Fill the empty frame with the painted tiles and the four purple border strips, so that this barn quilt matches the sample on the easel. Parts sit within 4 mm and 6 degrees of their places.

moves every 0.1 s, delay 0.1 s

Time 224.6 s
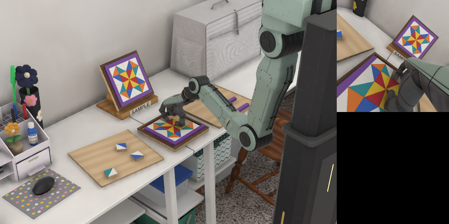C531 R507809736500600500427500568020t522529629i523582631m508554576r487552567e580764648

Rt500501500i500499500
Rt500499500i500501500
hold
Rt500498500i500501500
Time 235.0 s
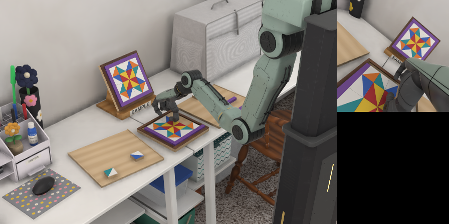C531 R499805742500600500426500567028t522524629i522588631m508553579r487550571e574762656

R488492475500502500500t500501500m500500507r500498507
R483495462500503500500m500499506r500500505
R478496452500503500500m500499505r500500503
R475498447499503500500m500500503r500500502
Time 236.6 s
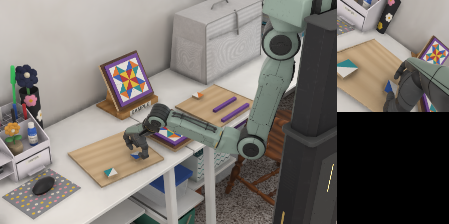C531 R471808679500600500437500578026t522525629i522588630m508552589r487548580e576765638

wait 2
R500505500
R500509500
R500509500
R500507500
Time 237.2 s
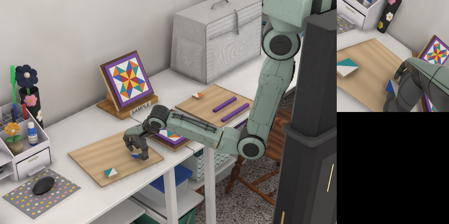C531 R471810679500600500437500577026t522525629i522588630m508552589r487548580e576765638

hold
R500502500
hold
hold
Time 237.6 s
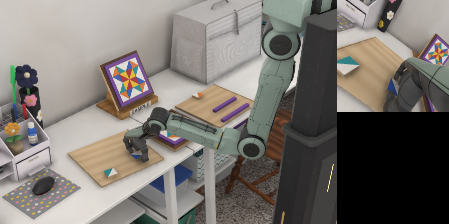C531 R471812679500600500437500577026t522525629i522588630m508552589r487548580e576765638

Rt500502500i500498500
Rt500505500i500495501
hold
Rt500504500i500495500
Rt500499499i500499499
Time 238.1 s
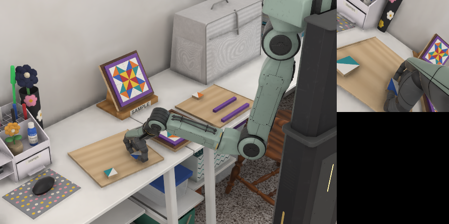C531 R471812679500600500437500577021t522528629i522584631m508552589r487548580e576765638

Rt500500499i500497499m500500499r500500499
R500499500t501502499i501496499m500500496r500500496
R500493500
R500487500t501504499i501496499m500500496r500500496
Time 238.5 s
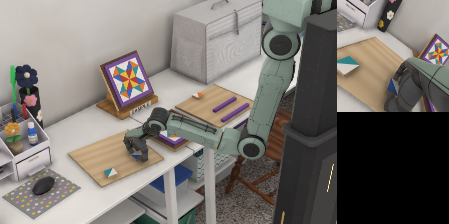C531 R471812679500600500437500578020t522528629i523582631m508552587r487549577e576765638

R502481502t500505498i501495498m500500496r500500497
R504476505m500500496r500500497
R510478512500499500500m500500496r500500497
R517483520m500500496r500501497
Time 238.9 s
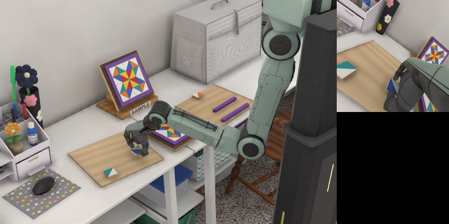C531 R472804680500600500437500577019t523529629i523582631m508552582r487549573e576765638

R526489529500498500500
R532494536500497500500m500500497r500501497
R536497541500497500500
R538499543500497499500m500501498r500501498
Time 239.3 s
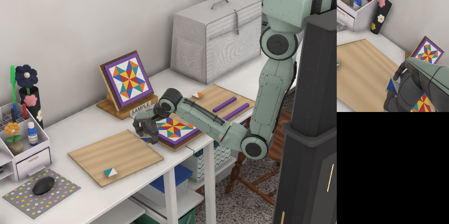C531 R482799692499600500434500575019t523529629i523582631m508552578r487550570e581765638

R538500544500497499500
R538501544501497500500m500501499r499502499
R538502543501497500500
R538504543501497499500
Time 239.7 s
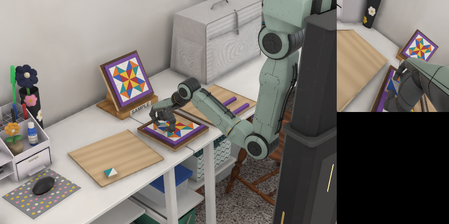C531 R501799714499600499430500571020t523529629i523582631m508554576r486551568e585766639

R536507542501497499500
R533509539500498500500
R528509532500498500500
R521509523
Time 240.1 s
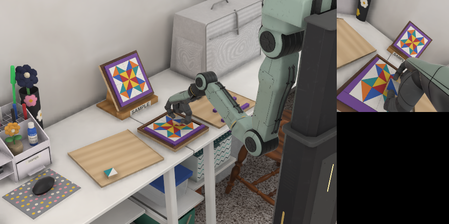C531 R515801730499600499427500569020t523529629i523582631m508554576r486552568e584765643

R512507514501499499500
R505505506
R502503502
hold
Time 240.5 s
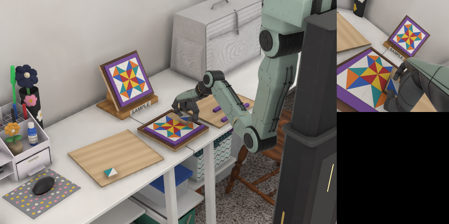C531 R521805737500600500426500567020t523529629i523582631m508554576r486552568e584765645

hold
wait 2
R500501499
R500503499500501500500
R499504499
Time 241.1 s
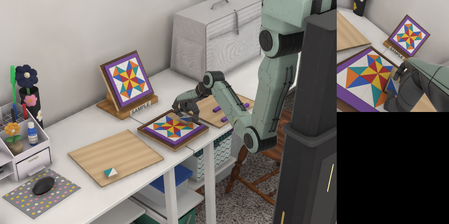C531 R521805737500600500426500567020t523529629i523582631m508554576r486552568e584765645

R499505499
R500505499
R500505500
R500505500
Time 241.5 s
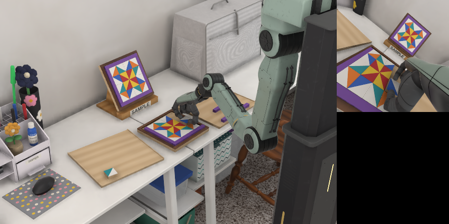C531 R521807737500600500426500568020t523529629i523582631m508554576r486552568e584765644

R500506500
R500504499
R500502497
R500501497
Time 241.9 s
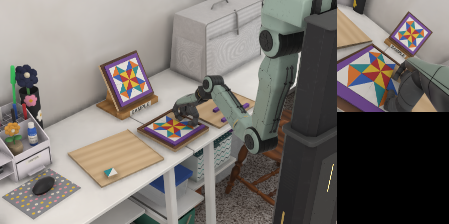C531 R521809737500600500427500568020t523529629i523583631m508554576r486552568e584765644

hold
hold
Rt500503499
Rt500501500i500498500
Rt500499500i500501500
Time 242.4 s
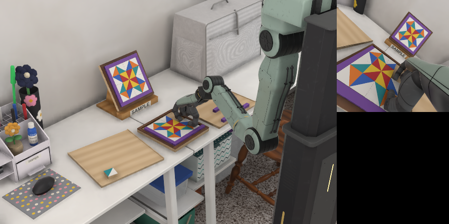C531 R521809736500600500427500568020t523530628i523583631m508554576r486552568e585765644

hold
Rt500498500i500501500
Ri500502500
Rt500497501i500503500
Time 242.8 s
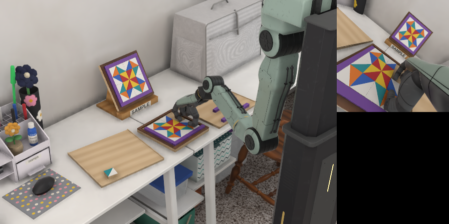C531 R521809736500600500426500568022t522528628i523584631m508554576r486552568e585765644

Rt500495501i500503500
hold
Rt500496500
Rt500497500
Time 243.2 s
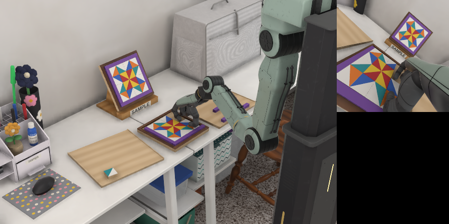C531 R521809736500600500427500568027t522525628i523587631m508554576r486552568e585765644

R500497500
R500493499
R499489498t500502500m500499504r500498503
R497487496500501500500i499501499m500499508r501497507
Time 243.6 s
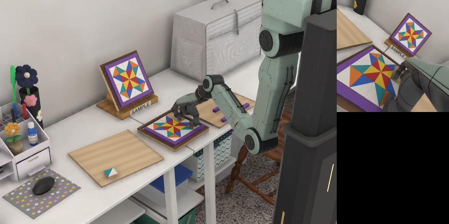C531 R521807736500600500427500568029t522522628i523587631m508554576r486552568e585765644

R490487490m500498509r501497508
R482490481500501500500m500500507r500499507
R473494470500503500500m500500505r500500505
R466496461500504500500m500501504
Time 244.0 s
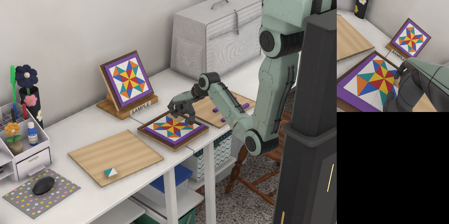C531 R515803729500600500428500569026t522525628i522588630m508552586r486549577e585765642

R463498458500504500500i500499500r500500502
R462500457500503500500
R461500457500503501500
R462500457499504501500
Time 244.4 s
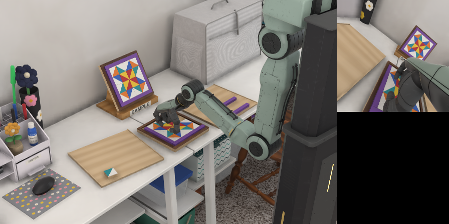C531 R499802710501600501432500574026t522525628i522587630m508553589r486549579e586766637

R462500457499504500500
R461500456499504500500
R460500455499504501500
R459500454499504501500
